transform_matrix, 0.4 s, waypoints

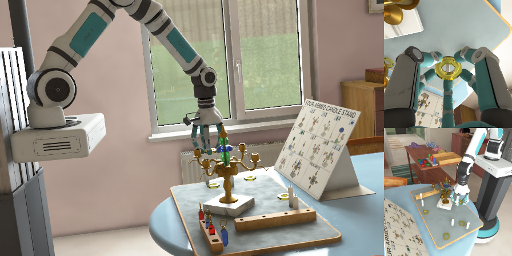R 512 273 178, 2 1 -100, 22 98 1, 43, tips 0 -29 147, 28 -9 146, 18 24 146, -17 24 146, -28 -9 146. Base. Camera 434 -1369 543, 1 99 -17, 100 -3 -9
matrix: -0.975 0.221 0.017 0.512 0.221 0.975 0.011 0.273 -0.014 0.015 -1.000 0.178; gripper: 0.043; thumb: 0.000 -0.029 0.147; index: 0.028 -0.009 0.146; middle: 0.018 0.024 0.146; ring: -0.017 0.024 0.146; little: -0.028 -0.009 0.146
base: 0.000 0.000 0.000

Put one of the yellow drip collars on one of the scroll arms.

matrix: -0.978 0.208 0.002 0.461 0.208 0.978 -0.005 0.220 -0.004 -0.005 -1.000 0.230; gripper: 0.028; thumb: 0.000 -0.021 0.144; index: 0.019 -0.006 0.143; middle: 0.013 0.017 0.143; ring: -0.012 0.017 0.143; little: -0.019 -0.006 0.143
